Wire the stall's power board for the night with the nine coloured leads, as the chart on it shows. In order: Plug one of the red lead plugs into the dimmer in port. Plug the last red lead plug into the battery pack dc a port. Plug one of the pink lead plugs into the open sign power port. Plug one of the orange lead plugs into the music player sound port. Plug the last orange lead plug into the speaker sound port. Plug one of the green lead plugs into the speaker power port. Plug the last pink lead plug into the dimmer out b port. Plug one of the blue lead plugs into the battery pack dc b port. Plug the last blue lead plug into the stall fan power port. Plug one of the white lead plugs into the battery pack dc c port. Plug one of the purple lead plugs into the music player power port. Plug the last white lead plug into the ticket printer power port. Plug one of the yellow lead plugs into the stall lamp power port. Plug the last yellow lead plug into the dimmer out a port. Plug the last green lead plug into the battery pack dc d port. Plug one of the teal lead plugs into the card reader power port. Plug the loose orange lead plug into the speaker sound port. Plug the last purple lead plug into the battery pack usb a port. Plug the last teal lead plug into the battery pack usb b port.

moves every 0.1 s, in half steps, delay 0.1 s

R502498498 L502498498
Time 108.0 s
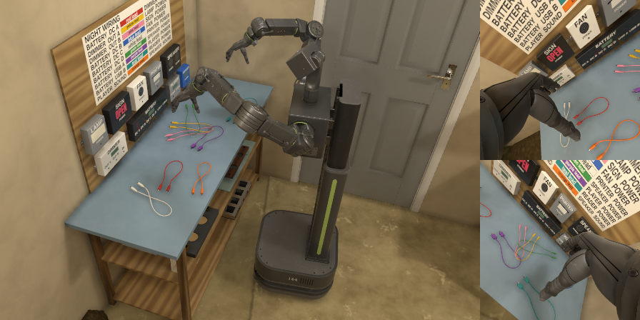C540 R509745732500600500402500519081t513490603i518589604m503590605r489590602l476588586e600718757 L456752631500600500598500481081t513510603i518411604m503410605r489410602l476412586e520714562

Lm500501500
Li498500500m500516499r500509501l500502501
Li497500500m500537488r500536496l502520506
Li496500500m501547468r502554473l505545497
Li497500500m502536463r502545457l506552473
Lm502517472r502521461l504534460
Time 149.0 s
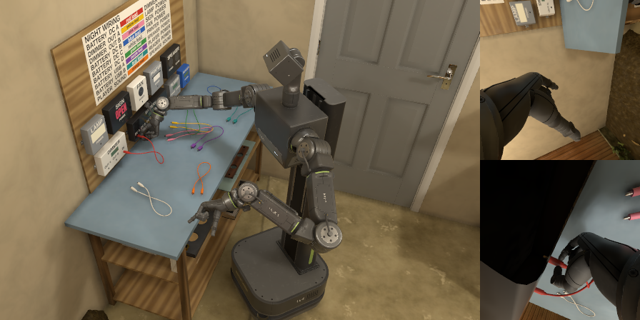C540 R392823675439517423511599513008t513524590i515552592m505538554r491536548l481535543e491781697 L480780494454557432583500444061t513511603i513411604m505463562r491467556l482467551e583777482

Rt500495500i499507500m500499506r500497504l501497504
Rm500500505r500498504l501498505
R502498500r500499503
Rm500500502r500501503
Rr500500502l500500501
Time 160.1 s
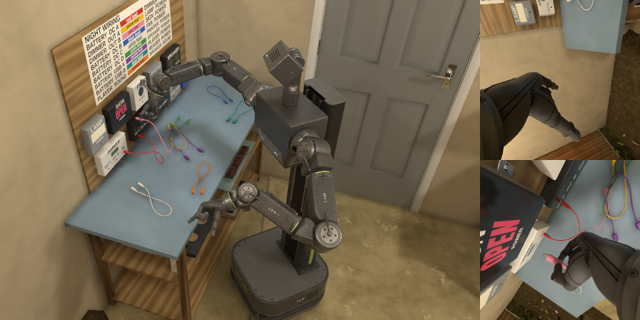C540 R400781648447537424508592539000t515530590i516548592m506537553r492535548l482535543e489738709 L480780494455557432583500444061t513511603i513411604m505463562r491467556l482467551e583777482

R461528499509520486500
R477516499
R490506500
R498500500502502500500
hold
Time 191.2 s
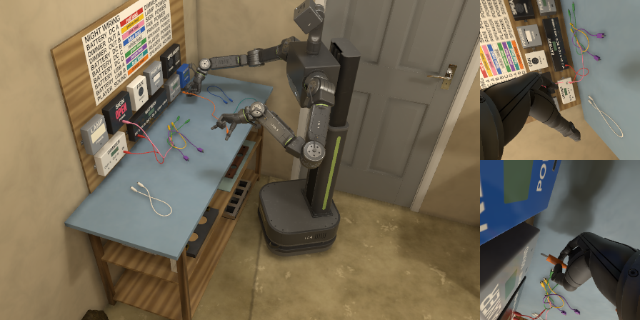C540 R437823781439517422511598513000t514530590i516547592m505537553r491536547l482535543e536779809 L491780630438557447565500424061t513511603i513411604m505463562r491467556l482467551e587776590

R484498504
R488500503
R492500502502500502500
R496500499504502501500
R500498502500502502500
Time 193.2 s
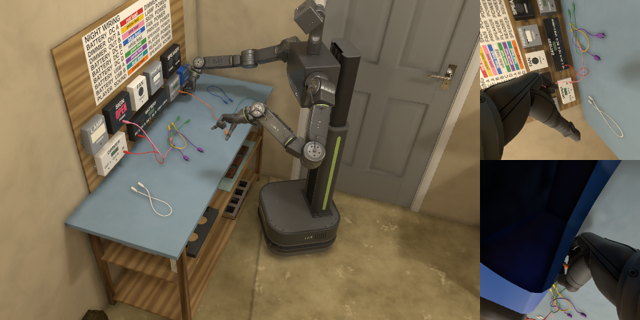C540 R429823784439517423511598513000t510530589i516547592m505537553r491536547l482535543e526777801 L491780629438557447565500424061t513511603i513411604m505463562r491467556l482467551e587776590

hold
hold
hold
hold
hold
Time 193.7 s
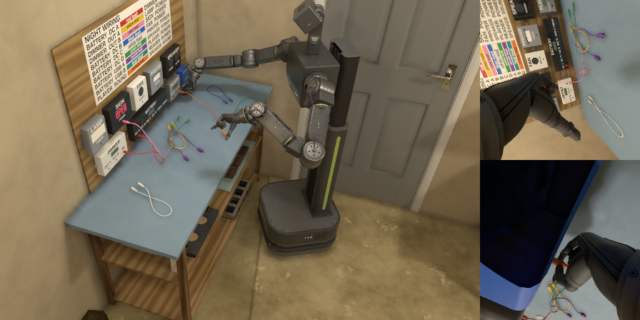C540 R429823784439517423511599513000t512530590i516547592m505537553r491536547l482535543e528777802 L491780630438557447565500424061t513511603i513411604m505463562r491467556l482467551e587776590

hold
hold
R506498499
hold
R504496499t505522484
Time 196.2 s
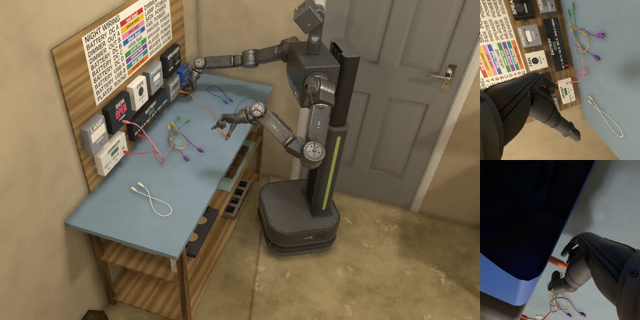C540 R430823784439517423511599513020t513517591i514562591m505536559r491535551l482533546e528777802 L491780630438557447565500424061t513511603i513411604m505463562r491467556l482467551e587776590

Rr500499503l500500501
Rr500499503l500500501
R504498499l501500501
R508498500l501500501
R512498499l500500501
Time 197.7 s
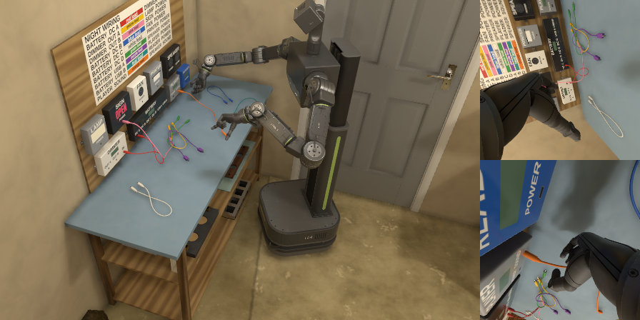C540 R445820788444516419505599516013t514521590i514557591m505536562r492534555l482533550e544778816 L491780630438557447565500424061t513511603i513411604m505463562r491467556l482467551e587776590

R514442437516440542500t501510496i502489495m500500498r500500498l500500498
R511438424517436547500t500501500i500500501m500500501r500501500l501500500
R517438412520436551500t500498501i499503501m500500501r500500501
R528440405522436552500t500496502r500500501l500500501
R540444397524438552500
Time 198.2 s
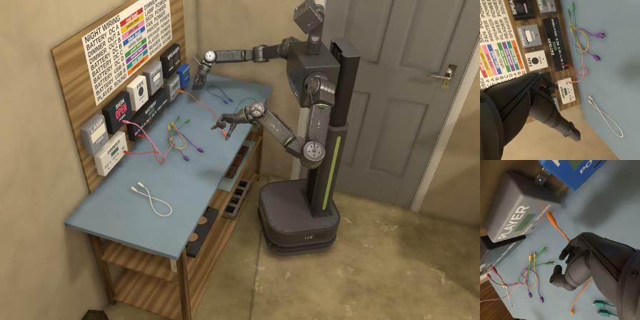C540 R449808774477515404468592522007t514525589i515553591m505536562r492534555l482533550e543777816 L491780630438557447565500424061t513511603i513411604m505463562r491467556l482467551e587776590

R551450392527440553500
R562454387529440553500e499494504
R570460385530442553500e497492503
R573468387532440552500
R570476394532440550500
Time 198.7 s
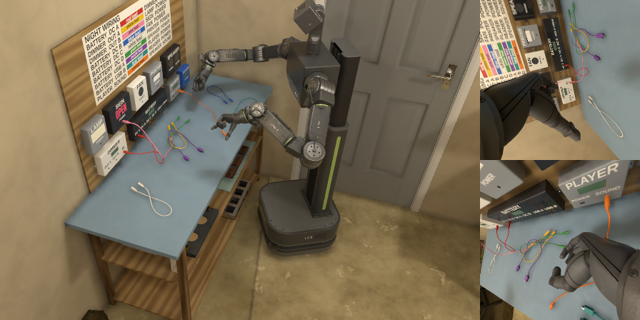C540 R460798751511534407428567516010t515523590i514556591m505536563r492534556l482533550e543776817 L491780630438557447565500424061t513511603i513411604m505463562r491467556l482467551e587776590

R564482403532438548500
R556490413532438548500
R549498425529436547500
R542508433527434547500
R540522440525434546500
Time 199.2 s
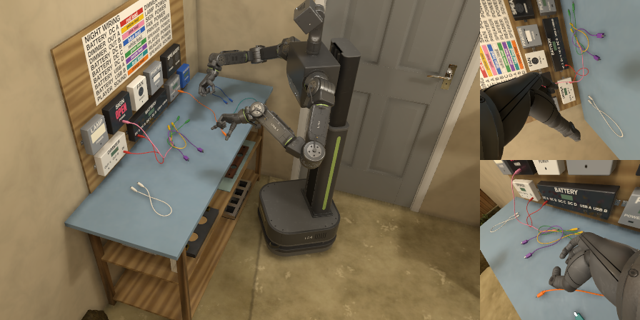C540 R473796731531563429407535490010t515523590i514556591m505536563r492534556l482533550e539777813 L491780629438557447565500424061t513511603i513411604m505463562r491467556l482467551e587776590

R540536444523434546500
R543556447521438547500
R546572450520442545500
R547586456517450539500
R545594465513460532500
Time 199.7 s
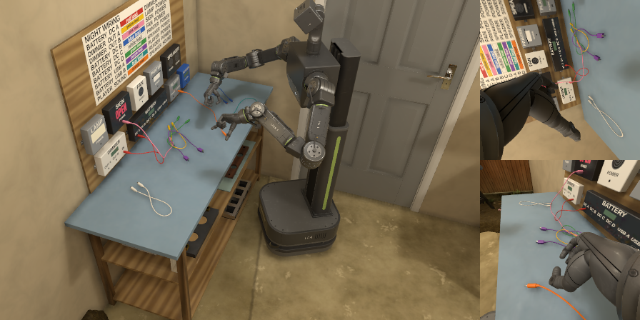C540 R482806720533585459413510451010t515523590i514556591m505536563r492534556l482533550e535781807 L491780629438557447565500424061t513511603i513411604m505463562r491467556l482467551e587776590

R539594475511474522500
R533588482507484513500
R526574488506492507500
R521560491
R515542494
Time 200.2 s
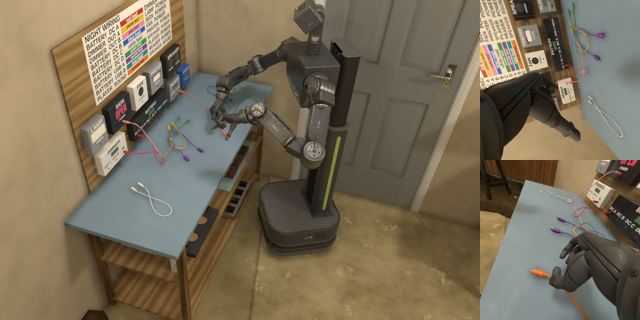C540 R489825715526592472424502435010t515523590i514556591m505536563r492534556l482533550e539788804 L491780629438558447565500424061t513511603i513411604m505463562r491467556l482467551e587776590

R510528498
hold
hold
hold
hold
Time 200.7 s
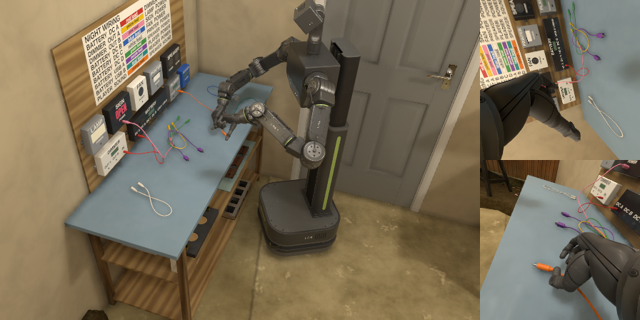C540 R491832714526593473425502434010t515523590i514556591m505536563r492534556l482533550e540790803 L491780629438557447565500424061t513511603i513411604m505463562r491467556l482467551e587776590

R503502497505498503500
R505506495508498508500
R510516490516494515500
R513522487521492520500
R513528485523492521500
R511530487521494520500
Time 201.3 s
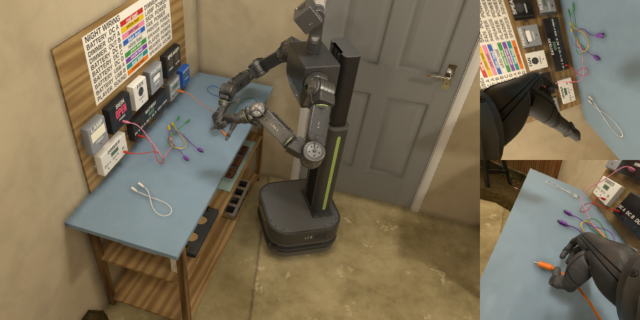C540 R492834713520596481426502432010t515523590i514556591m505536563r492534556l482533550e540791801 L491780629438557447565500424061t513511603i513411604m505463562r491467556l482467551e587776590

R510530490516496515500
R507528494510498510500
R504522499
R502514500
hold
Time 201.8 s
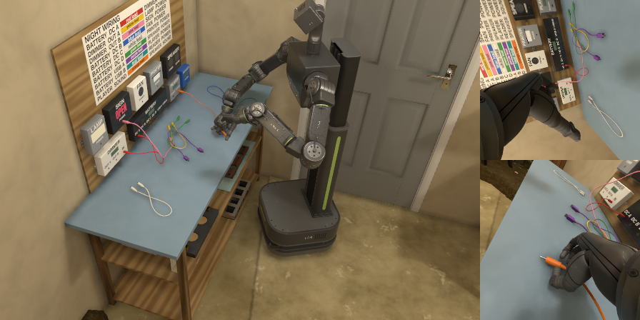C540 R493840711511599492428502430010t515523590i514556591m505536563r492534556l482533550e540794797 L491780629438558447565500424061t513511603i513411604m505463562r491467556l482467551e587776590

hold
hold
R500500502t500503500i500498500
Rt500505500i501495500
hold
Ri501495500
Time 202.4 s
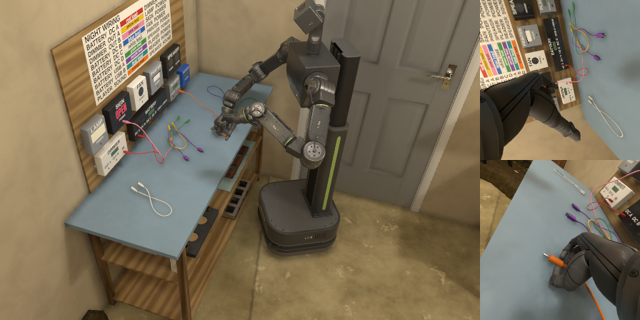C540 R493841711511599492428502430007t515526590i515554591m505536563r492534556l482533550e540795797 L491780629438558447565500424061t513511603i513411604m505463562r491467556l482467551e587776590

Ri500495500
Rt500501500i500495500
Rt500501500i500495500
Rt500498500i500499500
Rt501508495i502492495m500500499r500500499l501500499
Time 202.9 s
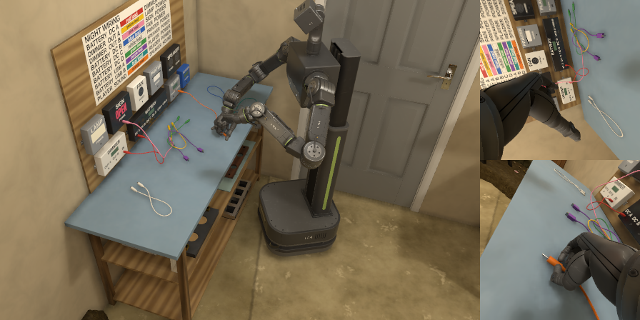C540 R493841711511599492428502430001t515528591i515548592m505536563r492534556l482533550e540795797 L491780629438557447565500424061t513511603i513411604m505463562r491467556l482467551e587776590

Rt503518489i504484488m500500497r500500497l501500498
Rt503524483i505479482
Rt503519489i503485489m500500497l500500498
Rt503518489i504484489m500500497r500500498l500500498
Rt499498502i499502503m500500503r500500503l500500502
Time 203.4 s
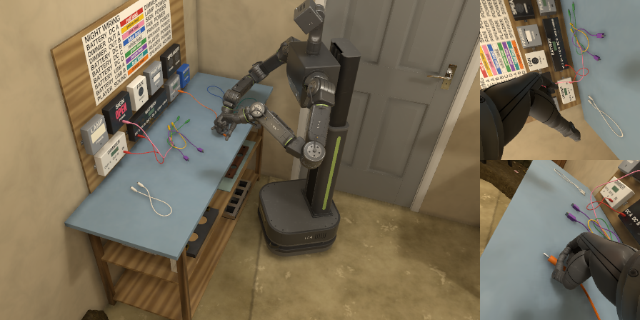C540 R493841711511599492428502430000t515534588i517542588m506536560r492534553l482533548e540795797 L491780629438557447565500424061t513511603i513411604m505463562r491467556l482467551e587776590

Rt500503502i500500502
Rt500502501i500501502
Rt501506497i501496498m500501500r500501499l501500500
Rt500503498i500497499m500500498l500500499
R500500500t500504498
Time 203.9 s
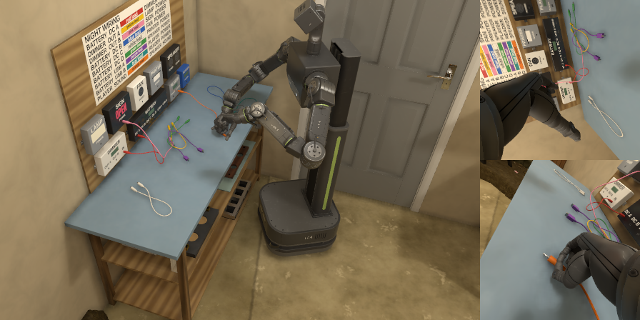C540 R493841711510599492428502430000t515534590i517543591m506536562r492534555l482533550e540794797 L491780629438557447565500424061t513511603i513411604m505463562r491467556l482467551e587776590

Rt500503499r500500499l500500499
Rm500500499
Rr500500499
hold
hold
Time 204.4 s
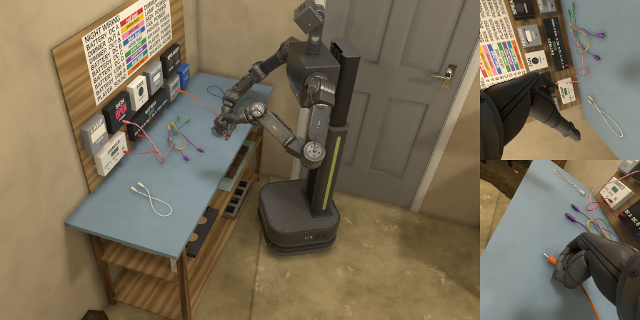C540 R493841711511599492428502430000t514533590i516542591m506536560r492534553l482533548e540794797 L491780629438557447565500424061t513511603i513411604m505463562r491467556l482467551e587776590

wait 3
Rt500502499i500499499
Rt500497500i499505501m500500501r500500501l500500501
Rt500491502i499512501m500500502r500500502
Rt500490501i498513501
Ri498512501m500500502l500500501
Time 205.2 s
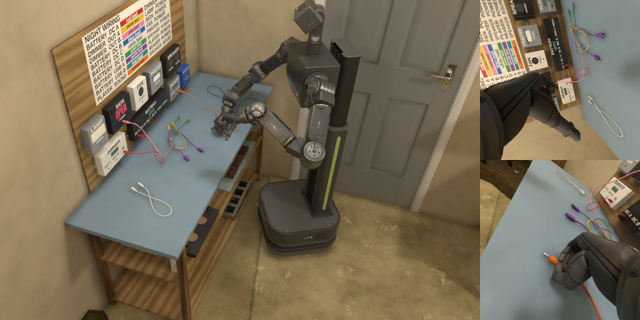C540 R493841711511599492428502430001t514529591i516548591m506536561r492534554l482533549e540794797 L491780629438558447565500424061t513511603i513411604m505463562r491467556l482467551e587776590

Ri498509501r500500501
Ri500502500
Ri500498500
hold
hold
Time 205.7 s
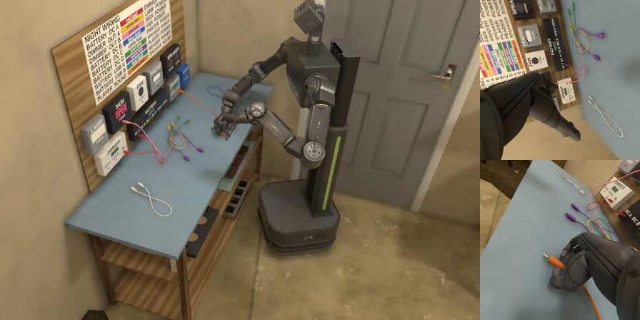C540 R493841711511599492428502430011t514523591i514557592m506536563r492534555l482533550e540794797 L491780629438557447565500424061t513511603i513411604m505463562r491467556l482467551e587776590

R502496502
R502494502
R501486504
R497474505498498500500
R494462510
R491456512
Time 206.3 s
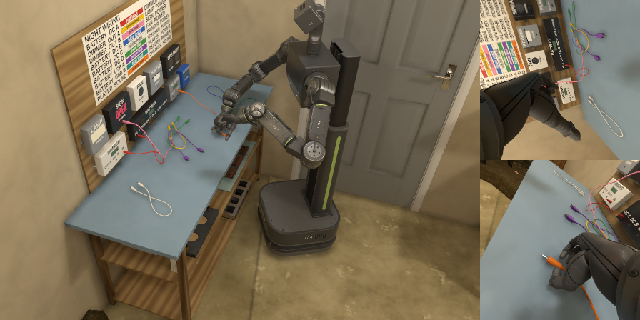C540 R492839711510599492428502430010t514523591i514556592m506536563r492534555l482533550e540794798 L491780629438557447565500424061t513511603i513411604m505463562r491467556l482467551e587776590

R491458514
R491464512
R494474508
R497486505
hold
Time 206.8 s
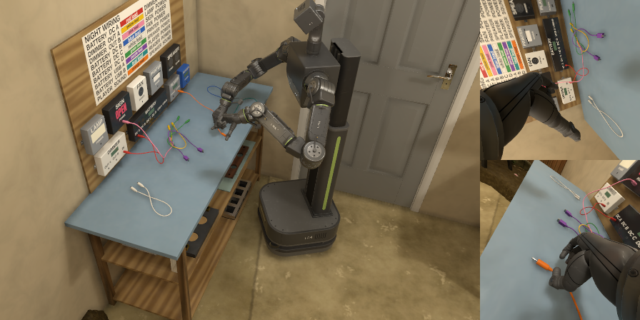C540 R490831714510599491429501430010t514523591i514556592m506536563r492534555l482533550e538790800 L491780629438557447565500424061t513511603i513411604m505463562r491467556l482467551e587776590

hold
hold
R502504500497500497500
R502512498492500492500
R505524493486500485500
R505536493481500478500
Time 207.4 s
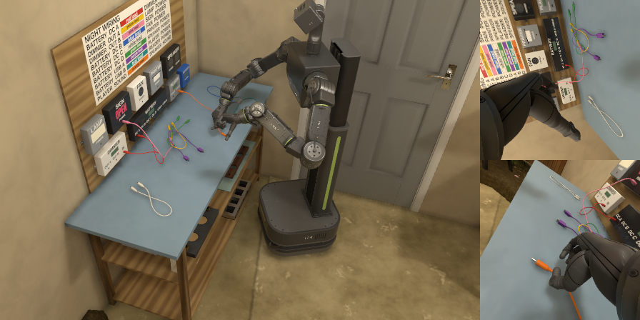C540 R490831714512599490429502430010t514523591i514556592m506536563r492534555l482533550e538790800 L491780629438557447565500424061t513511603i513411604m505463562r491467556l482467551e587776590

R506542490476498477500
R504542491479500480500
R505538493485500487500
R503532497490500492500
R502524500
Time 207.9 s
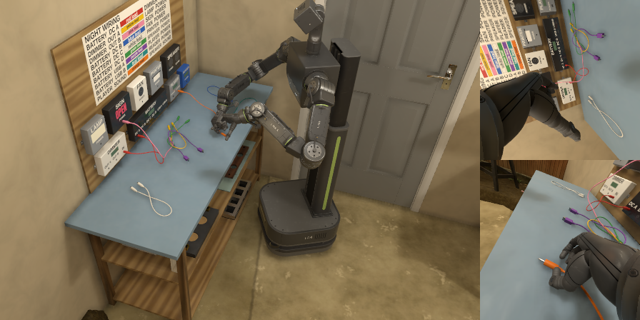C540 R491839711526594476430502429010t514523591i514556592m506536563r492534555l482533550e540793799 L491780629438558447565500424061t513511603i513411604m505463562r491467556l482467551e587776590

R502516502498500498500
hold
hold
hold
Rt501505500i501495500
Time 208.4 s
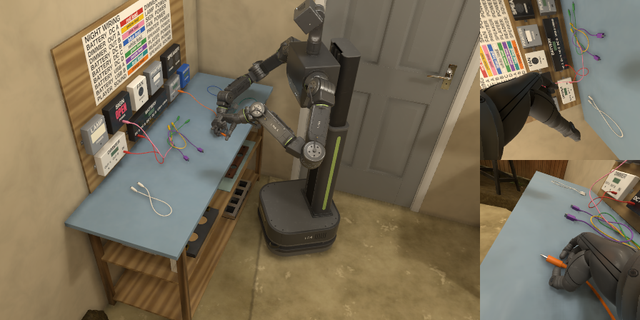C540 R492843711528592474430502429010t514523591i514556592m506536563r492534555l482533550e540794798 L491780629438557447565500424061t513511603i513411604m505463562r491467556l482467551e587776590

hold
Ri500495500
Ri500495500
Ri501495500
Rt499497499i500499499
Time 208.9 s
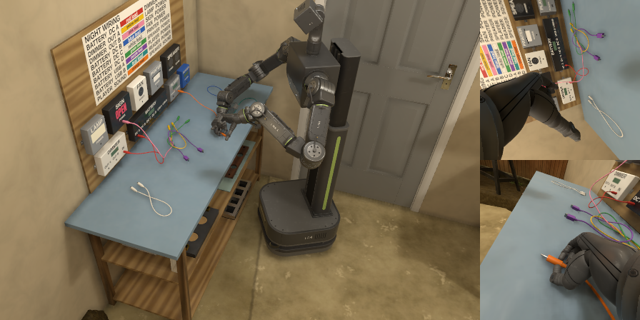C540 R492843711528592474430502429003t515527591i515549592m506536563r492534555l482533550e540794798 L491780629438557447565500424061t513511603i513411604m505463562r491467556l482467551e587776590

Rt501507495i502492495m500500499r500500499l500500499
Rt502517489i503485489m500500497r500500497l500500498
Rt503524485i505479484l501500498
Rm500500497l501500498
Rt503523486i505479484m500500497r500500498l501501498
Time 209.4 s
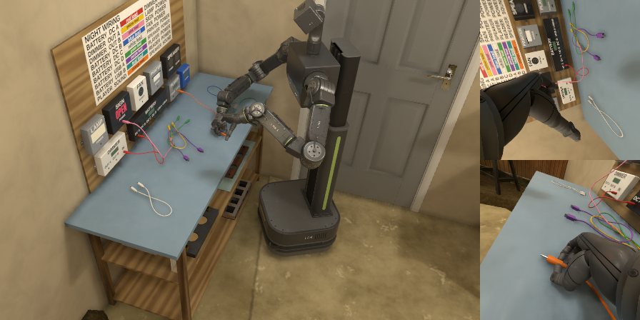C540 R492843711528592474430502429001t515528589i516547591m506537560r492534553l482533548e540794798 L491780629438557447565500424061t513511603i513411604m505463562r491467556l482467551e587776590

Rt503523485i505479483r500500498
Rt503523484m500500497r500500498l500500498
Rr500500498l500500498
hold
Rm500500498r500500498l500500498
hold
R502494500
R500488500i505478482m500501498r499501499l500501499
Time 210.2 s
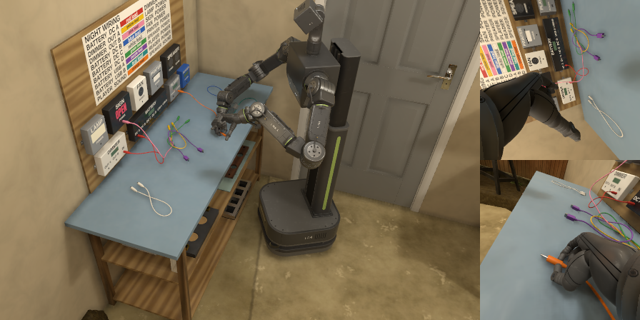C540 R492843711528592474430502429000t515529590i515547592m506537554r492534549l482534544e540794798 L491780629438557447565500424061t513511603i513411604m505463562r491467556l482467551e587776590

R498474502502504498500
R497460505503510493500
R494442512505522487500
R491430516506534480500r500501499l500501500
R487418525510548473500
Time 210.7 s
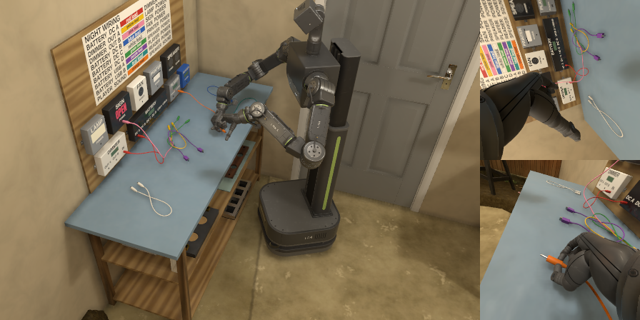C540 R491836712530592474424507435001t515529590i516547592m506538553r491535548l482535543e539792799 L491780629438557447565500424061t513511603i513411604m505463562r491467556l482467551e587776590

R482412531511558469500
R480410537513566466500e470460513
R479414542513568468500e459440520
R481416543516570470500e452420525
R482420545516570472500e450410524
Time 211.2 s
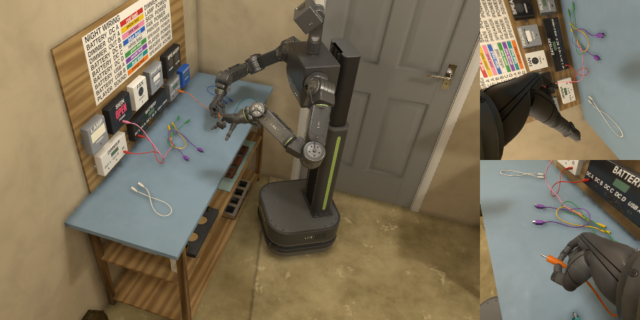C540 R487818719537586466408529474001t515529590i516547592m506538553r491536547l482535543e535785802 L491780629438557447565500424061t513511603i513411604m505463562r491467556l482467551e587776590

R483424549517570476500e456406524
R483426549518568480500e459394526
R481428553519570485500e461370525
R480432556518570490500e466352522
R478438565518574496500e480352521
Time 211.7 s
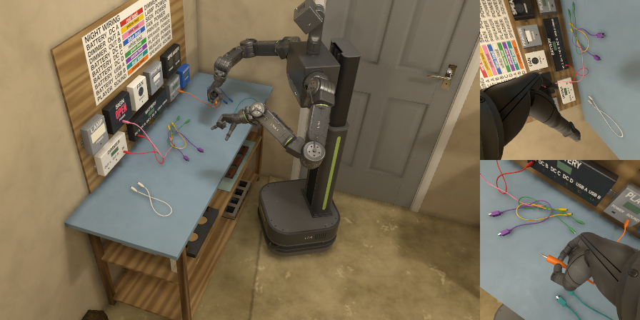C540 R483802728531585458413543525001t515529590i516547592m506538553r491536547l482535543e526764808 L491780629438557447565500424061t513511603i513411604m505463562r491467556l482467551e587776590

R471444572517574502500e491364516
R465454580510576508500e506390515 Le500498500
R456466586503578514500e517416519
R448480594491578516500e529446528
R440490598481576517500e537472535
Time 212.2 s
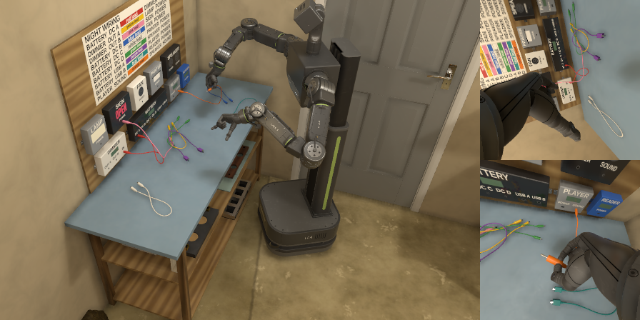C540 R475792744502589454439538570001t515529590i516547592m506538553r491536547l482535543e525738813 L491780629438558447565500424061t513511603i513411604m505463562r491467556l482467551e587776590

R437496601470572513500
R434498599461570511500
R437496594454568506500
R440494588449568501500
R443492581448566496500
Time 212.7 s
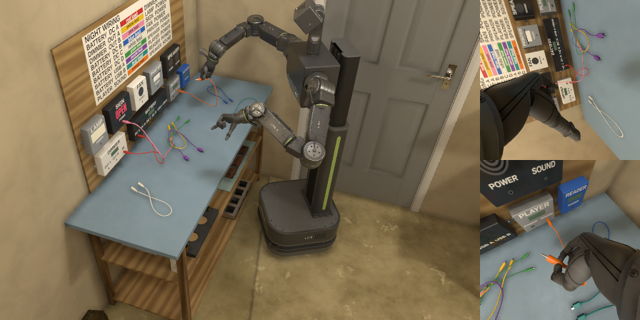C540 R460791764468574441477555581000t515529590i516547592m506538553r491536547l482535543e534737821 L491780630438557447565500424061t513511603i513411604m505463562r491467556l482467551e587776590

R445490574447562492500
R444486568448556489500
R445486564452548488500
R449486555458536489500
R455486545467524489500
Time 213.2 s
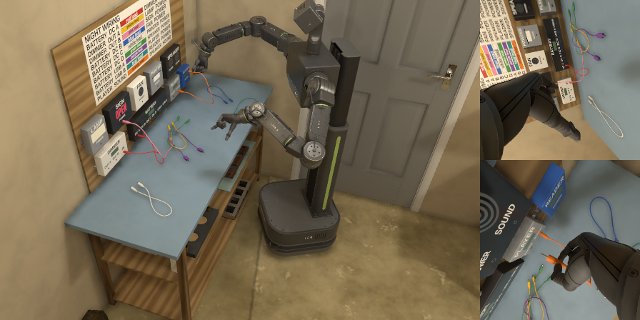C540 R447788779446553435512581557000t515529590i516547592m506538553r491536547l482535543e537739824 L491780630438557447565500424061t513511603i513411604m505463562r491467556l482467551e587776590

R464488533475514491500
R476490522485508495500e485496487
R488494511491504498500
hold
hold
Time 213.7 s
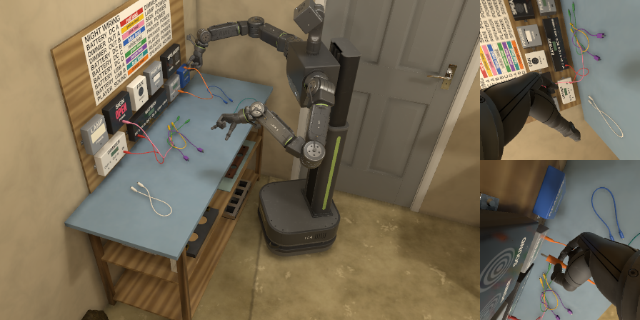C540 R441786785443546432521588542000t515529590i516547592m506538553r491536547l482535543e535739822 L491780630438557447565500424061t513511603i513411604m505463562r491467556l482467551e587776590

R502498500
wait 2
R497496503
R491494504
R485494506
R483494506
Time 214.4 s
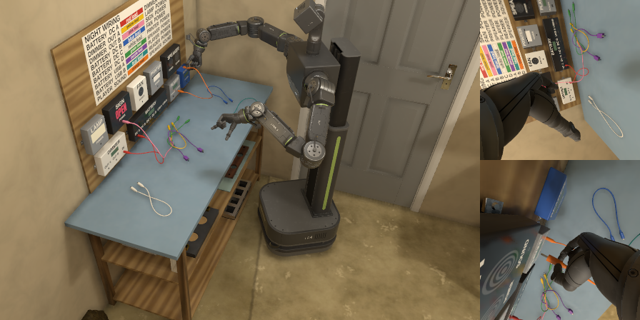C540 R440786786443546432521588542000t515529590i516547592m506538553r491536547l482535543e534739821 L491780630438557447565500424061t513511603i513411604m505463562r491467556l482467551e587776590

R481496508
R481496506
R485498506
R489498505
R494500501
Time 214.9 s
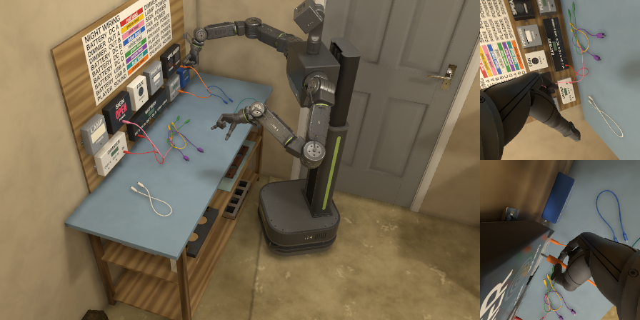C540 R435786787443546432521588542000t515529590i516547592m506538553r491536547l482535543e531739818 L491780630438557447565500424061t513511603i513411604m505463562r491467556l482467551e587776590

R498500498
R500498500
R501494504
R499496504502500500500
R495500503
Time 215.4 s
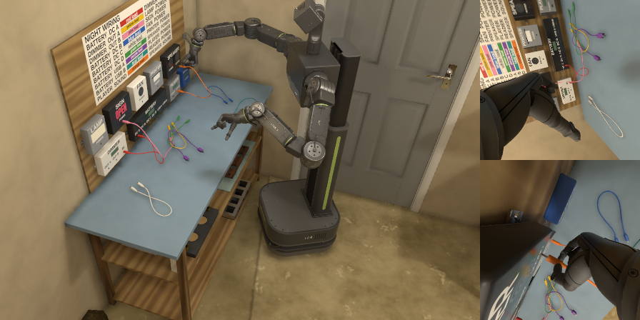C540 R435786788443546432521588542000t515529590i516547592m506538553r491536547l482535543e530739818 L491780630438557447565500424061t513511603i513411604m505463562r491467556l482467551e587776590

R491502504
R485502506
R481500508t504522485i506478481
R481500506
R483500508
